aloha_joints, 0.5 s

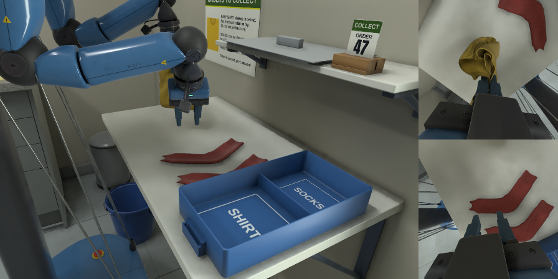R joints 17 -15 115 25 -98 -84, 362 -200 966, 14 40 -90, 95 -32 0, 37. L joints -25 4 113 0 -111 -33, 435 51 1041, 11 -5 -99, -85 -53 -7, 7. Torso joints 843. Base. Camera 73 -860 1257, 43 79 -44, 88 -47 1
[-0.433, 0.077, 1.976, 0.001, -1.929, -0.581, 0.07, 0.289, -0.261, 2.014, 0.444, -1.715, -1.458, 0.39, 0.843, 0.000, 0.000, 0.000]

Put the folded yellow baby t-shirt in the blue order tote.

[-0.562, 0.132, 1.922, -0.049, -1.931, -0.682, 0.05, 0.289, -0.261, 2.014, 0.444, -1.715, -1.458, 0.39, 0.843, 0.000, 0.000, 0.000]
